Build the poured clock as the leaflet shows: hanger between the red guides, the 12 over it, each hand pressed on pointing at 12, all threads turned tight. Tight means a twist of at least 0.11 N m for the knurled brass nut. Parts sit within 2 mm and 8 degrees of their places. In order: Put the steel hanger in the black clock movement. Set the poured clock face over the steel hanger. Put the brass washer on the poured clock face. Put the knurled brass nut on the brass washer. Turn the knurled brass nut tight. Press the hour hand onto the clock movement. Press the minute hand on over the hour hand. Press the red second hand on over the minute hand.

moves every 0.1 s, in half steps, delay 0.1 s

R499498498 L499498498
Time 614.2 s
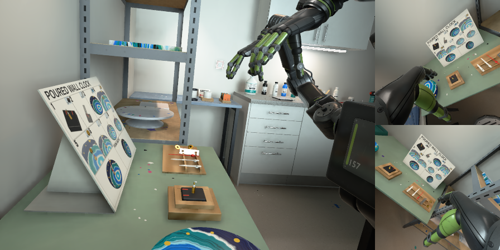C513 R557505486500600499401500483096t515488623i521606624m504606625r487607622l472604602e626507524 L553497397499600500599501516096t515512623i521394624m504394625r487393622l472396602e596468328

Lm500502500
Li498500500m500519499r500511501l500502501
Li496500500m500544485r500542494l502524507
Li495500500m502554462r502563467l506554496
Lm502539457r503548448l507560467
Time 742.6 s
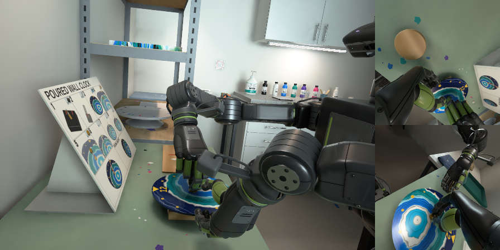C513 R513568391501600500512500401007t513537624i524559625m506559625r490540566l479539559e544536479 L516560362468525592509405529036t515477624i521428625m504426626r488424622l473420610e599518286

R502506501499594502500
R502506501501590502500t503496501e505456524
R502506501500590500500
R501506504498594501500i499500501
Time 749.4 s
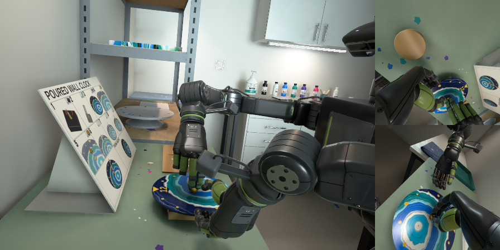C513 R513567391501600500518500402009t515535624i523559625m506558625r490540566l479539559e543531475 L515560361468525591509405529036t515477624i521428625m504426626r488424622l473420610e599518286

R502498501498414501500
R502498501498456501500
R503498503
hold
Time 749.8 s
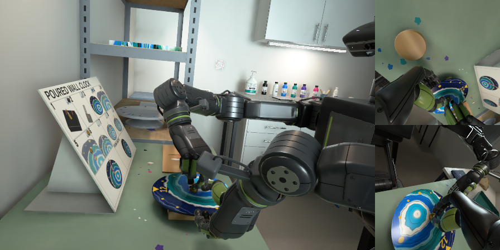C513 R513567391501600499562498422009t515535624i523559625m506558625r490540566l479539559e543531463 L515560361468524592509405529036t515477624i521428625m504426626r488424622l473420610e599518286

hold
R501498502502500499500
hold
R502504501
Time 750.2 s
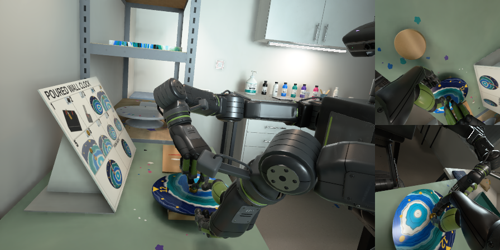C513 R513567391502600500562499422009t515535624i523559625m506558625r490540566l479539559e543531462 L515560361468525592509405529036t515477624i521428625m504426626r488424622l473420610e599518286

R503510503501508502500e497502511
R501510504501546502500e499502559
R499508504501588502500
R500508506500602500500m500502502e509488598
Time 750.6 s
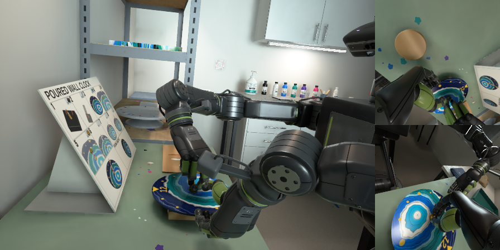C513 R513568390501600500543500410009t515535624i523559625m506557624r490540566l479539559e543531473 L516560361468524592509405529036t515477624i521428625m504426626r488424622l473420610e599518286

R500508506500600500500e510472574
R499510504500594500500m500502502e512458555
R501510504500588500500
R502510506500586500500m500503503
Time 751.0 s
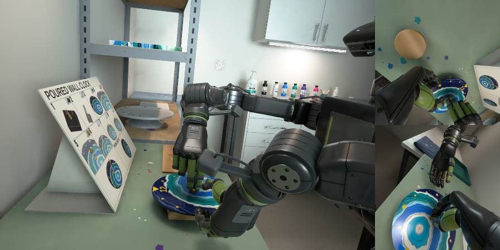C513 R513568390500600500474500403008t515535624i523559625m506557624r490540566l479539559e545522485 L516560361468524592509405529036t515477624i521428625m504426626r488424622l473420610e598518286

R502510506500586500500e503472497
R500510506500586500500e497486478
R500510506499588498500
R502510506501600498500m501504503
